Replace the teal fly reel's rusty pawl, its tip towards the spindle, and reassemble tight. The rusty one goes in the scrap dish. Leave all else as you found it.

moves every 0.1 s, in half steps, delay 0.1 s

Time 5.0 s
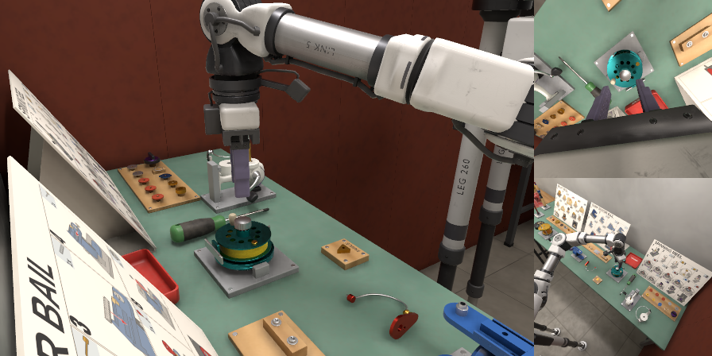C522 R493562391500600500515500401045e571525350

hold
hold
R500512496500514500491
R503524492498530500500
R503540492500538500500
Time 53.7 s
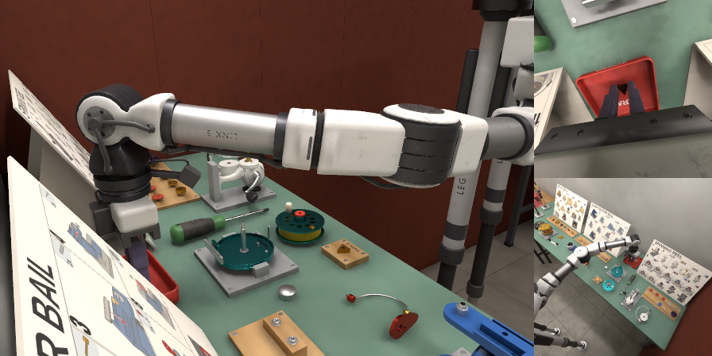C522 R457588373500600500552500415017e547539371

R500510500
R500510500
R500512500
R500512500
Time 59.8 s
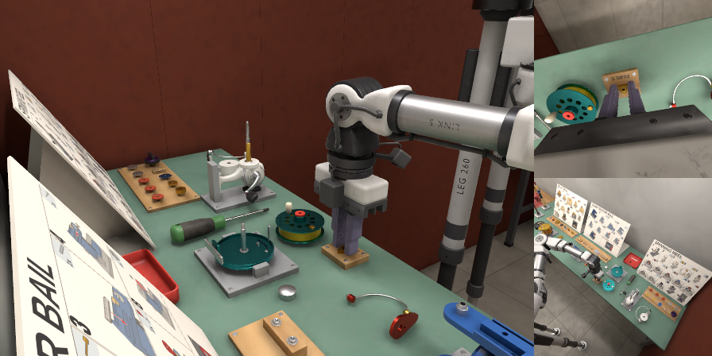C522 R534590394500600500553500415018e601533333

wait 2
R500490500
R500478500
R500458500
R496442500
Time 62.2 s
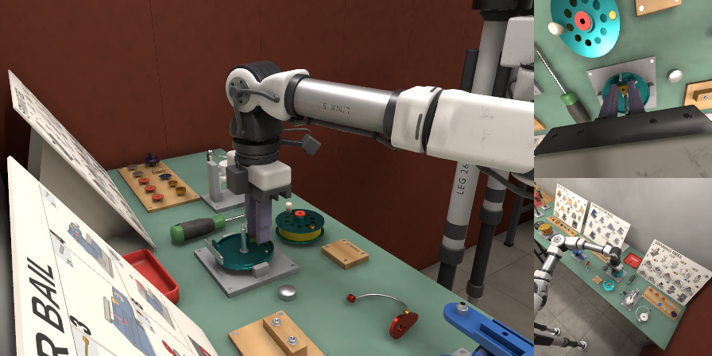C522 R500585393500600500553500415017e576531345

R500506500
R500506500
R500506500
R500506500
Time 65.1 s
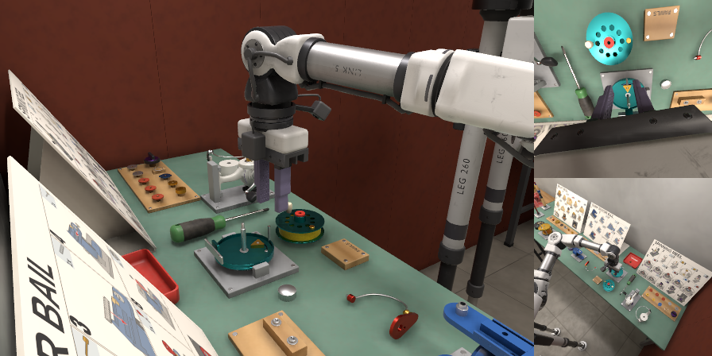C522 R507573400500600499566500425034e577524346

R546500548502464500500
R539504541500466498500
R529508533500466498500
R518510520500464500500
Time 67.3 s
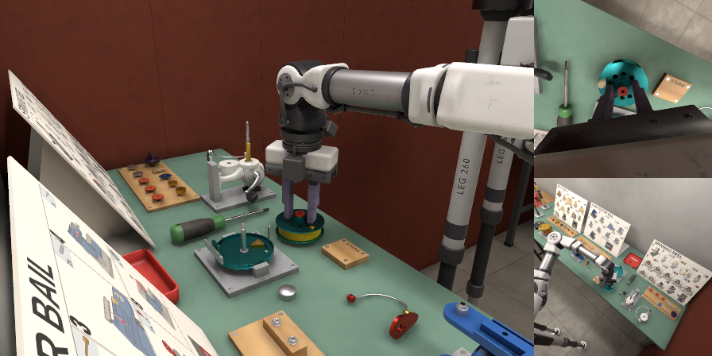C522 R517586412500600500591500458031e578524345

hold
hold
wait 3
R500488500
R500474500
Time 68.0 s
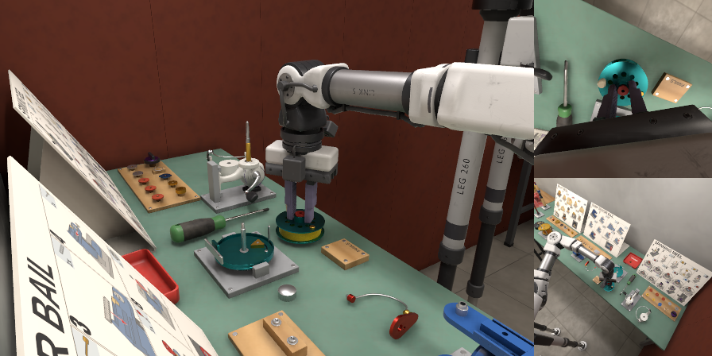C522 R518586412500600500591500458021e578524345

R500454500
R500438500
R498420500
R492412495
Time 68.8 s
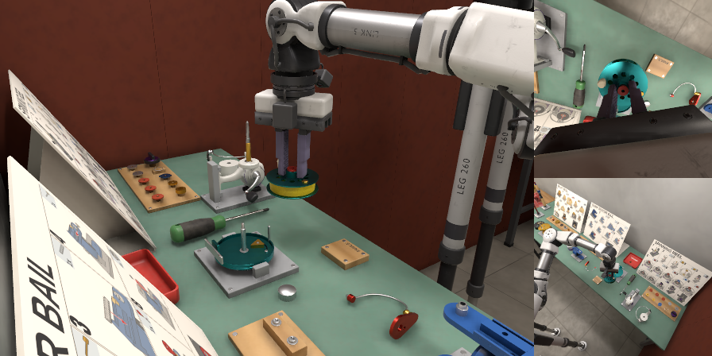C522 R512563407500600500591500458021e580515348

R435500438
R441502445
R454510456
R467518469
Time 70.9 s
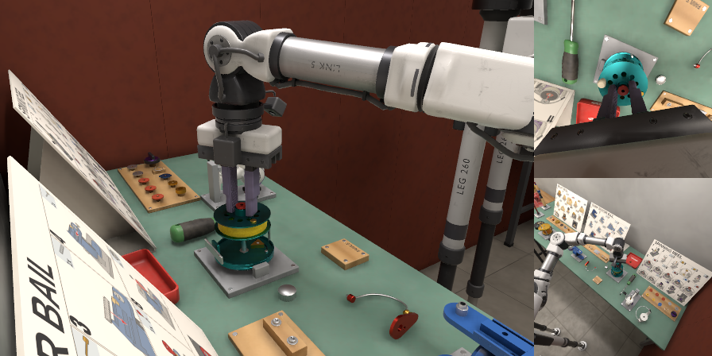C522 R494572390500600500591500458021e574523349

R500510500
R500510500
R500512500
R500512500
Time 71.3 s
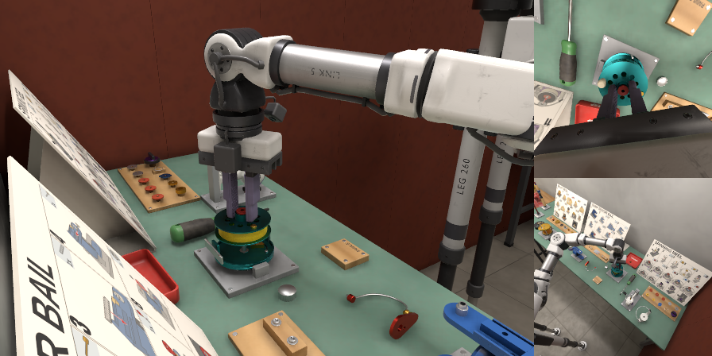C522 R494574390500600500591500458021e574524348

R500512500
R500510500
R500510500
R500510500
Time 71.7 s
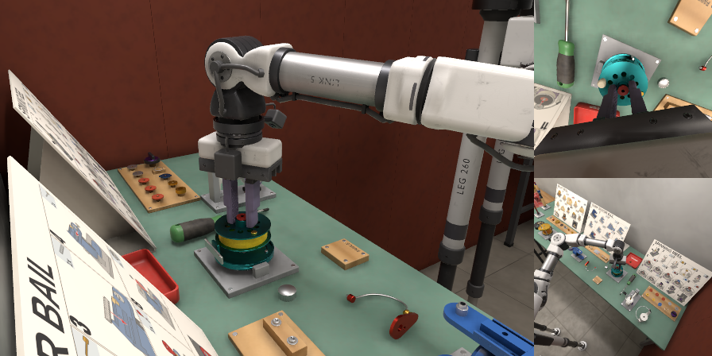C522 R494577390500600500591500458021e573525348

R500512500
R500512500
R500510500
R500508500
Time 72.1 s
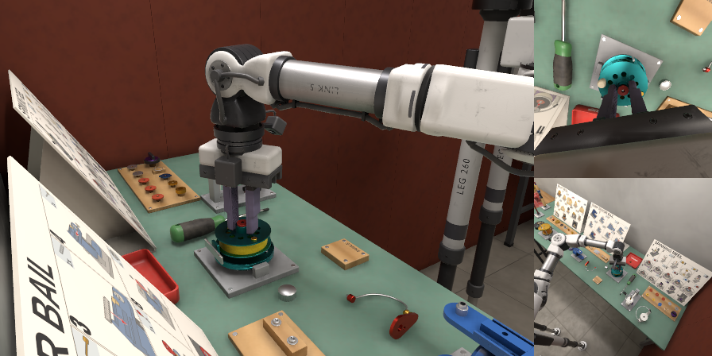C522 R494579390500600500591500458021e573526347

R500508500
R500508500
R500508500
hold
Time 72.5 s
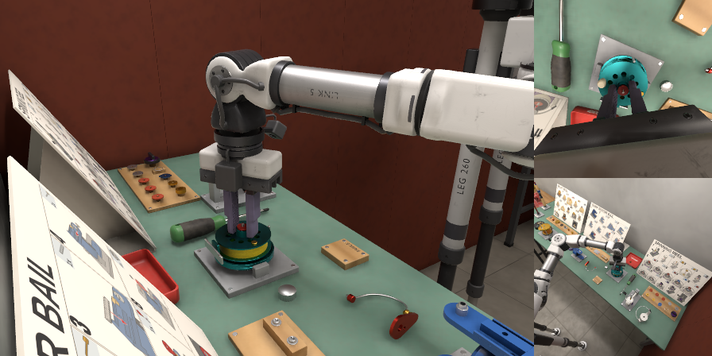C522 R494580390500600500591500458021e573527347

R500500500
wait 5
R500500500500500500511
hold
hold
hold
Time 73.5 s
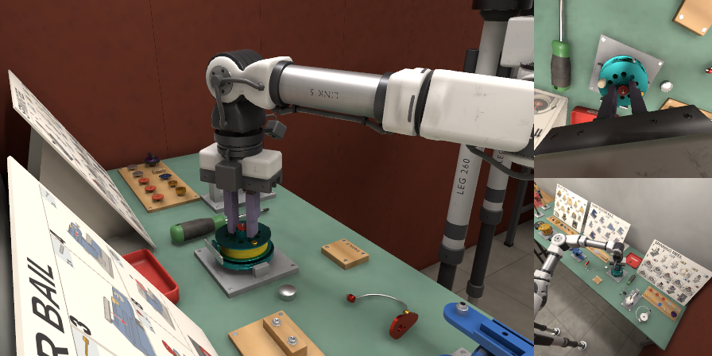C522 R494580390500600500591500458021e573527347

hold
hold
hold
R500488500
R500472500500496500506
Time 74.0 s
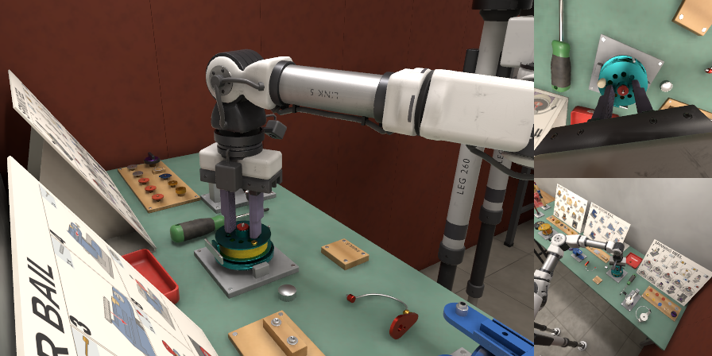C522 R494580390500600500591500458032e573527347

R509458489500484500500
R522454474500470500500
R540468451500462500500
R554488434500462500500
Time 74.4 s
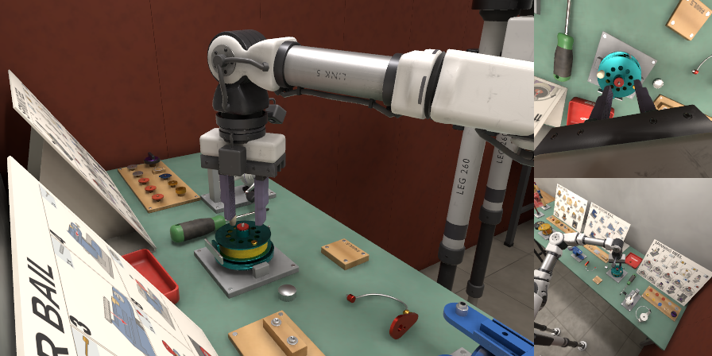C522 R496573387500600500595500469038e576523347

R559508427500460500500
R554524432500460498500
R538540451500460498500
R520550474500462500500
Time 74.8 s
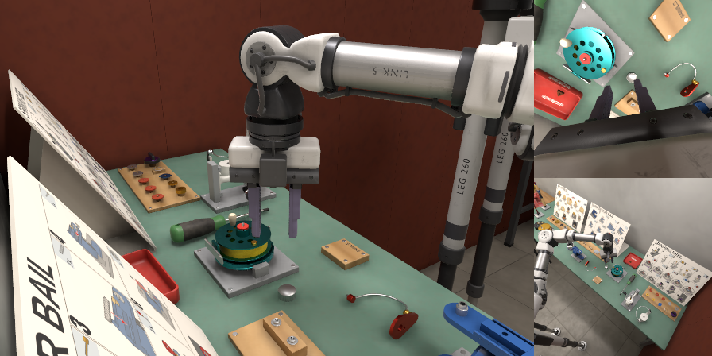C522 R507573374500600500600500497038e591521340

R509544489500462500500
R502532496500462500500
R500516500500474500500
hold
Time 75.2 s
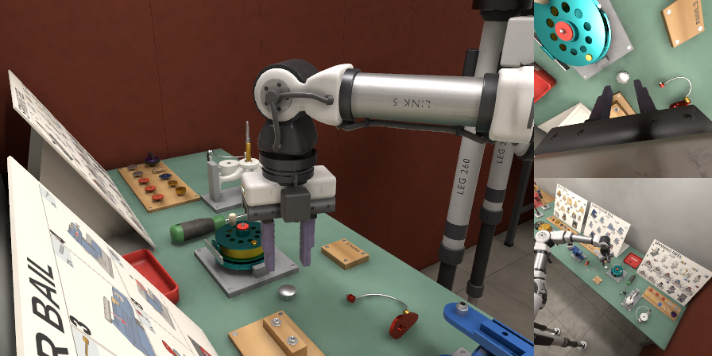C522 R510583370500600500596500528038e594524338

R500500500500498500500
R500500500
R500502500500500500497
R500514500
R500528500
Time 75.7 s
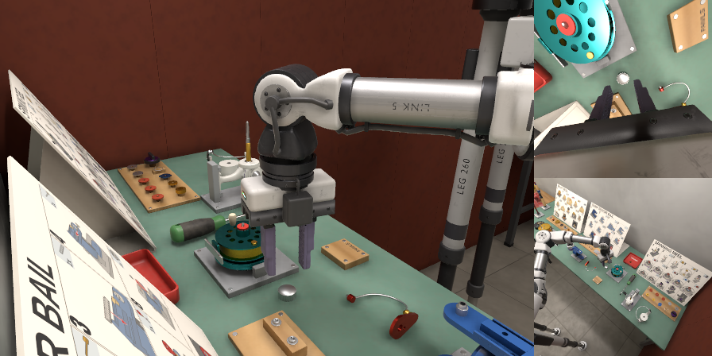C522 R510583370500600500595500530038e594524338

R500538500
R500540502
R500532500
R500522500
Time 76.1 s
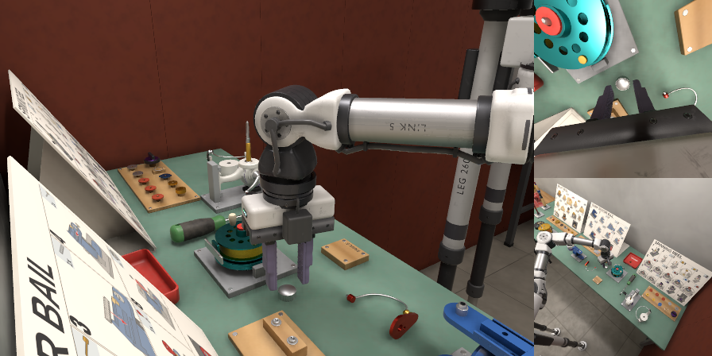C522 R510590370500600500595500530035e594527337

R500512500
hold
hold
R500500500500500500481
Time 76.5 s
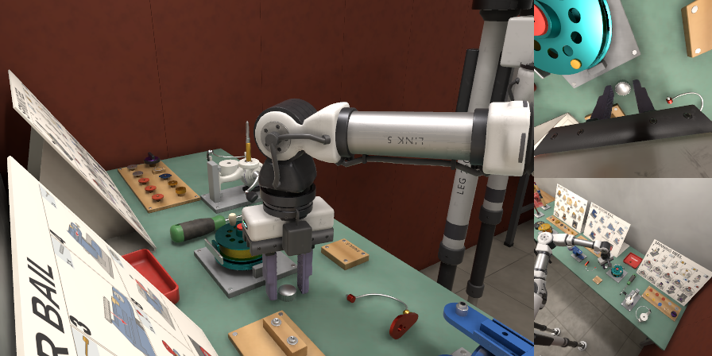C522 R510593370500600500595500530035e594528337

hold
hold
hold
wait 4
R500482500500488500490
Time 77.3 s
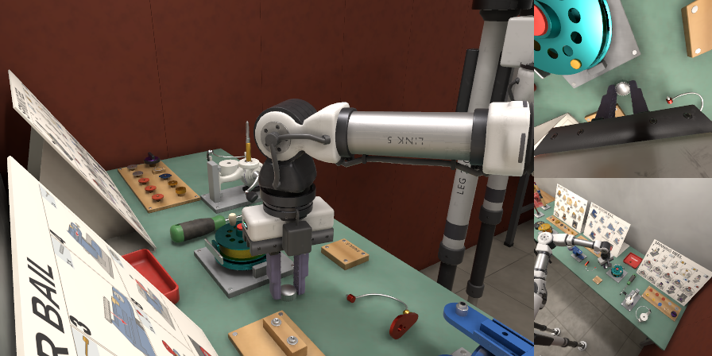C522 R510593370500600500595500530024e594528337

R500464500500470500500
R500442500500442500500
R500428502502416500500
R493416509502402502500e499466512
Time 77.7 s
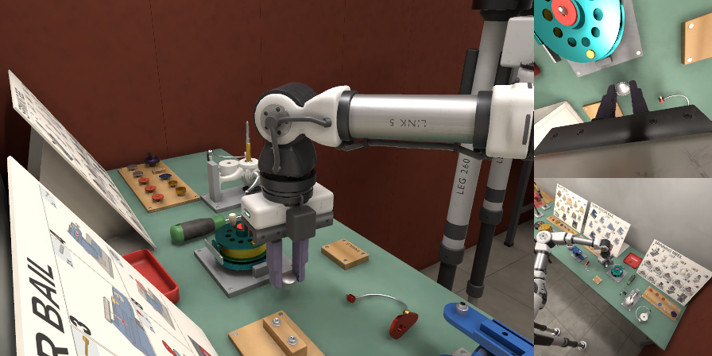C522 R510586370500600500587500550024e594524338

R484418521500398500500e483474517
R466444543500398500500e454490522
R450472562500398500500e435488532
R444490567502398500500e429504532
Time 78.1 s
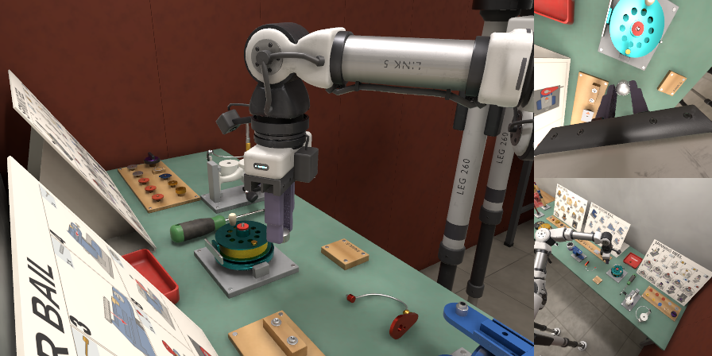C522 R506571374500600500532500595024e590518341

R448498564502398500500e437502533
R459510551502398502500e451496530
R471516536500398502500e466502519
R484516519500398502500e477514508
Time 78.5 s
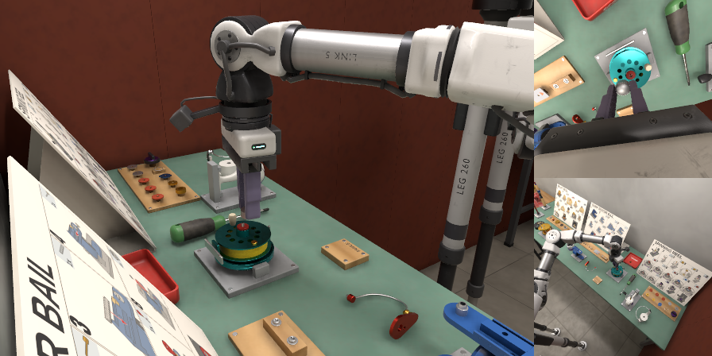C522 R496570387500600500460500592024e577517348

R493516507500404500500
R498510502500440500500
R500502500500476500500
hold
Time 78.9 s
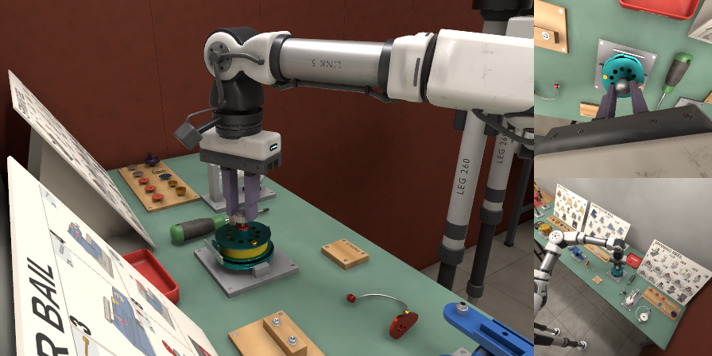C522 R494573390500600500414500551024e574518350

hold
hold
R500504500
R500506500
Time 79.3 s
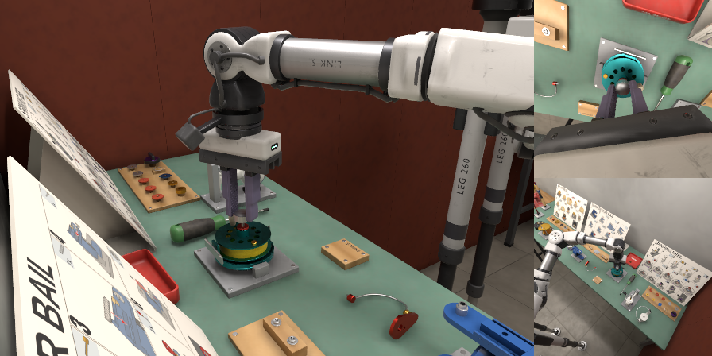C522 R494573390500600500413500549024e574518350

R500508500
R500506500
R500508500
R502508500
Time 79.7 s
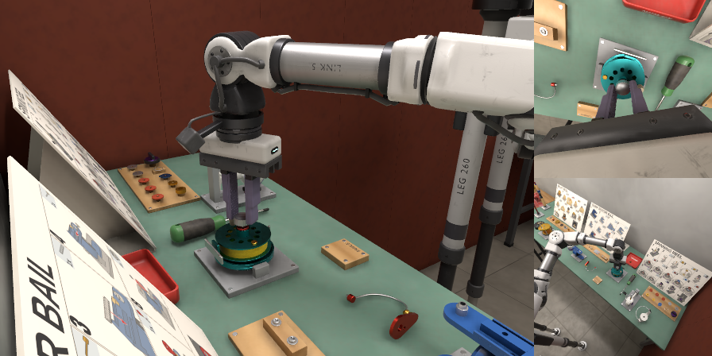C522 R494575390500600500413500549024e574519350

R500506500
R500506500
hold
R500500500
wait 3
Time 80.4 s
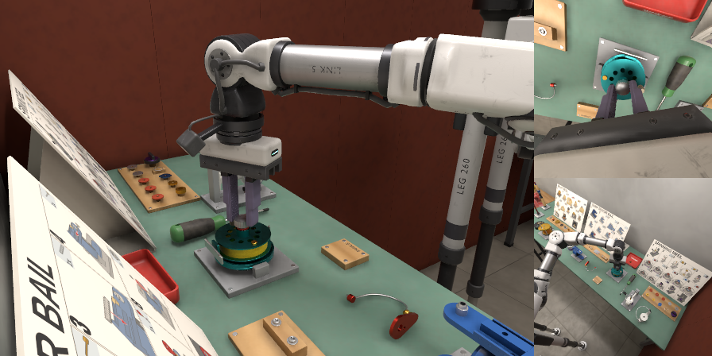C522 R494575390500600500413500549024e574519349

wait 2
R500500500500546500500
R500500500500590500500
R500500500500610500500
R500500500500610500500
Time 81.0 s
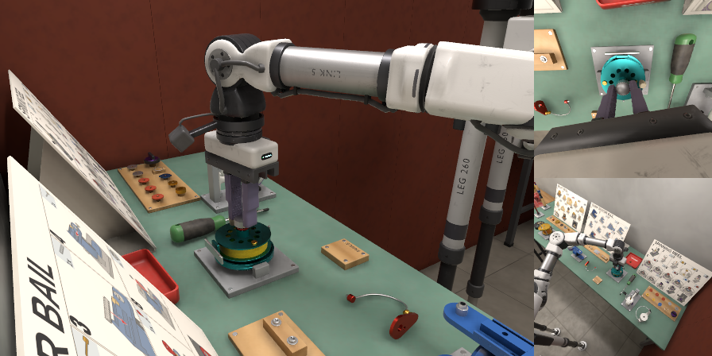C522 R494575390500600500440500580024e574521349

R500500500500612500500
R500502500498612500500
R500502500498612500500
R500502500498610500500
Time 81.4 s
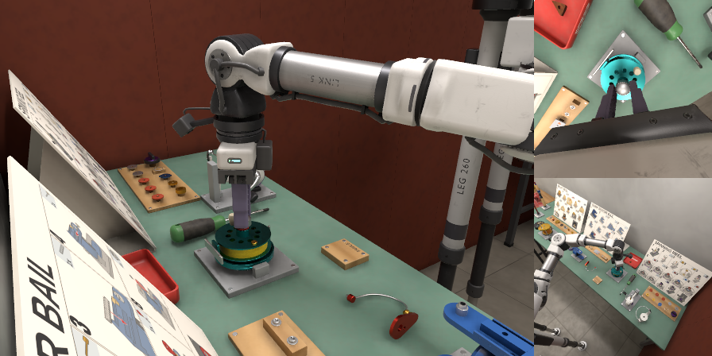C522 R494575390500600500516500599024e573526348

R500502500498612500500
R500502500498612500500
R500502500498612500500
R500502500498612500500e494524497
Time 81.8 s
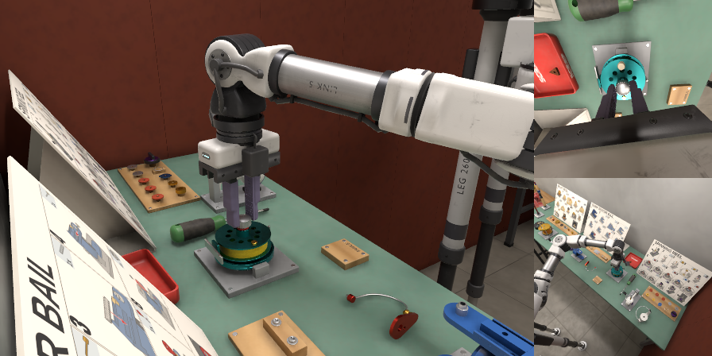C522 R494575390500600500582500557024e572529347

R500502500500612500500
R500502500500612500500
R500502500498612500500e504490500
R500502500498612500500
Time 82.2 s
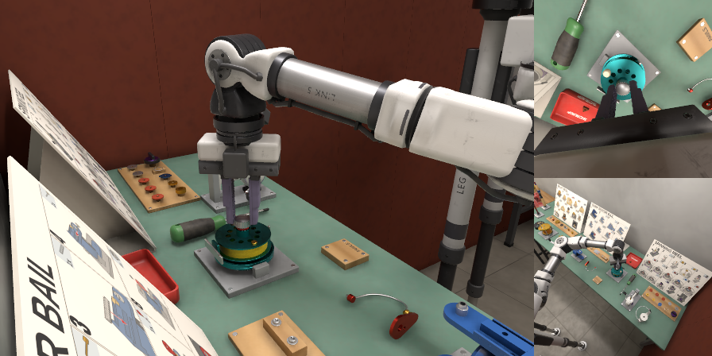C522 R494575390500600500598500479024e571534347

R500502500498612500500
R500502500498612500500
R500502500498610500500
R500502500498612500500e502486502
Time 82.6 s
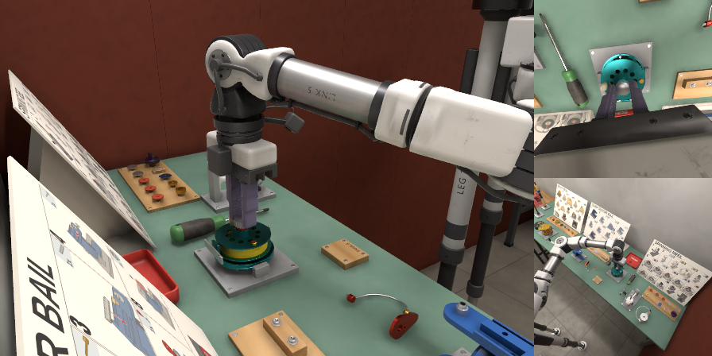C522 R494575390500600500553500415024e572533347

R500502500498612498500
R500502500498606498510
R500502498498576500508
R500502500498536500500
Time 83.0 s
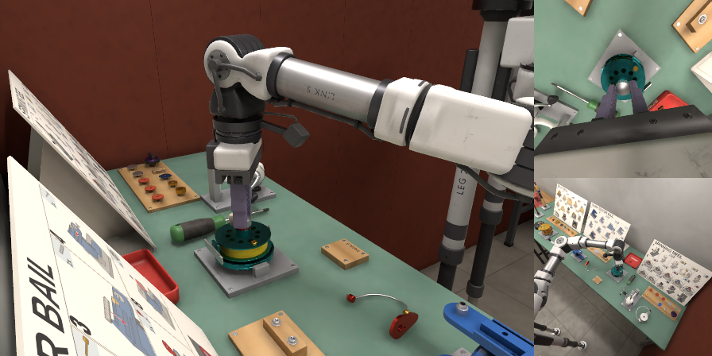C522 R494575390500600500479500402026e571533347

R500500500500474500500
R500498500500420500500
R500498500500390500500
R500500500500386500500
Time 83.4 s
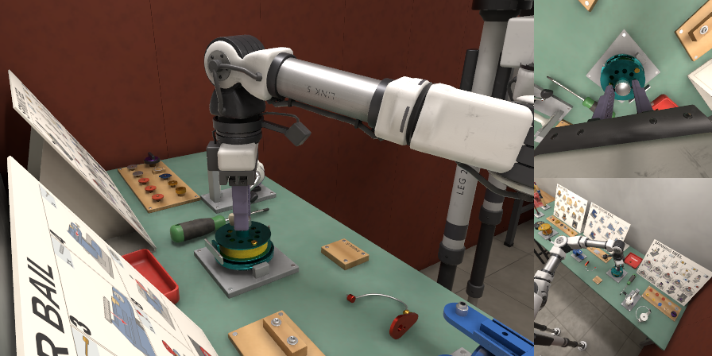C522 R494576390500600500507500400032e572532347

R500500500502386500500e508476501
R500500500502386502500
R500498500500386502500
R500500500500388500500
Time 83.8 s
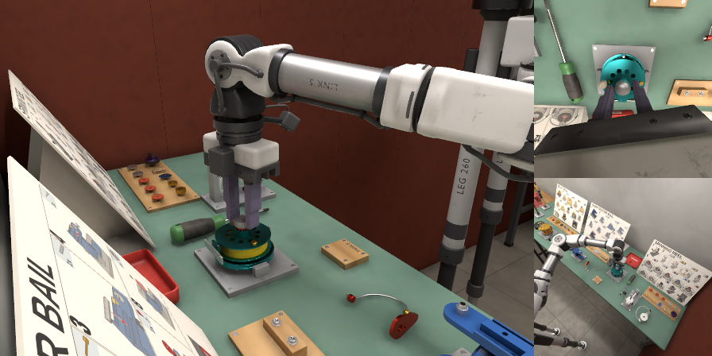C522 R494576390500600500578500438032e573528347

R500500500502388500500
R500500500502386500500
R500500500502386500500
R500500500500386500500
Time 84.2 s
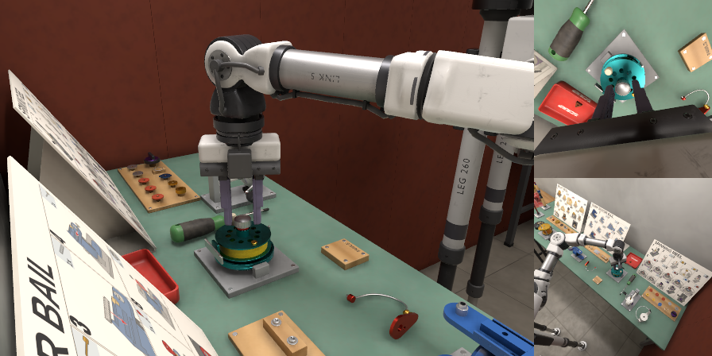C522 R494576390500600500599500515032e574523348

R500500500500386500500
R500500500502388502500e504488502
R500498500502388502500e502500498
R500500500502386500500
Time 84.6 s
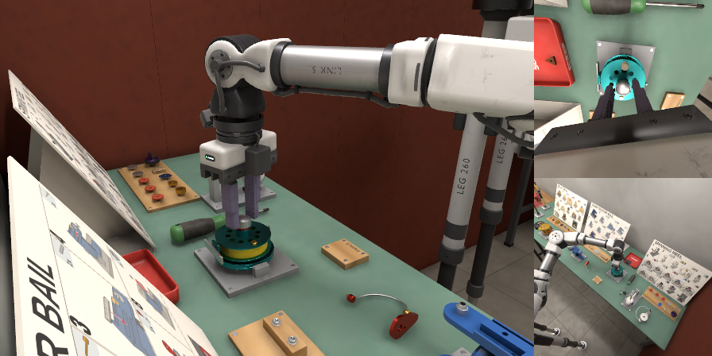C522 R494576390500600500548500588032e575519349

R500500500500386500500e498504500
R500500500500386500500
R500500500502386500500e502494502
R500500500502386500500e500504498
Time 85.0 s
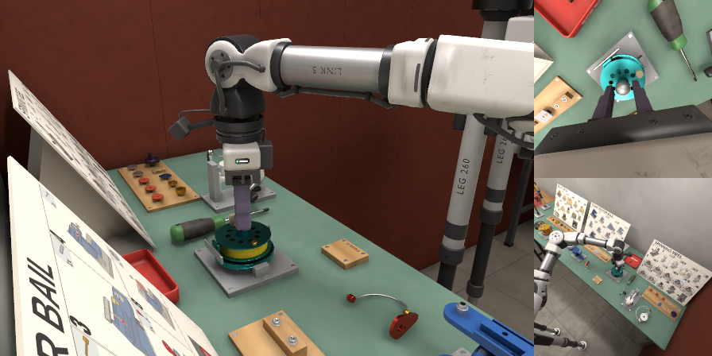C522 R494576390500600500478500598032e575519349

R500500500500388500500e498508498
R500500500500388500500e500500500
R500500500500386500500e500504498
R500500500500386500500
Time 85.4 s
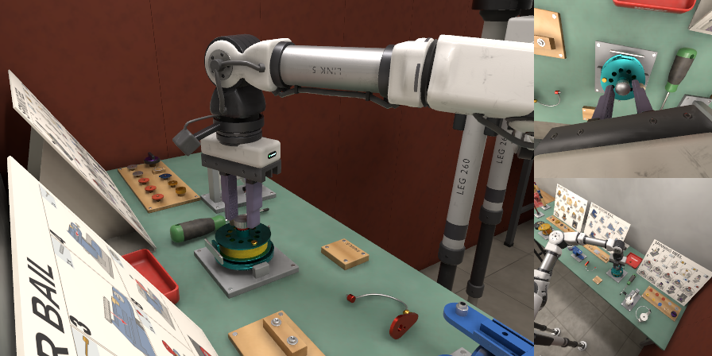C522 R494575390500600500414500551032e575519349

R500502500502386500500e502492502
R500500500500386500500e500506498
R500500500500386500500
R500500500500394500484
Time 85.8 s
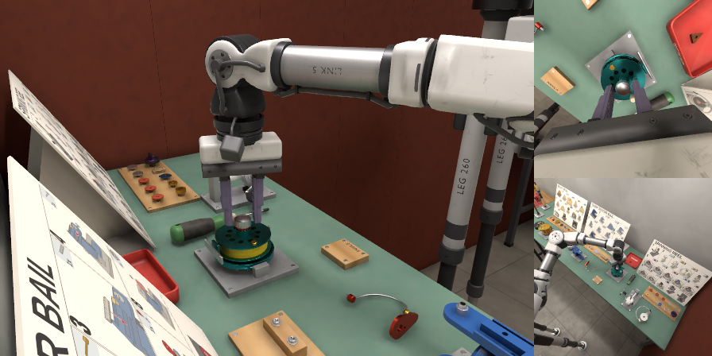C522 R494576390500600500404500471032e575519349

R500498500500424500500
R500498500502456500500
R500500500502482500500
hold
